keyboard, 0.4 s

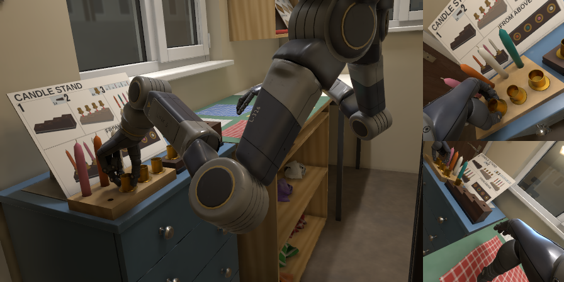R 134 279 1206, -31 95 0, -95 -31 1, 96, tips 15 -12 123, 21 106 124, 4 106 125, -13 107 122, -28 104 102. L -224 308 759, 0 100 0, 88 0 -48, 22, tips 15 -28 124, 24 -65 126, 6 -64 125, -10 -40 60, -21 -40 54. Base. Camera 1121, -2 29 96, 100 8 0

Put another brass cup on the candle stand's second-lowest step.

L> r2 x15 ring 0 -2 -3 little -1 -1 -3
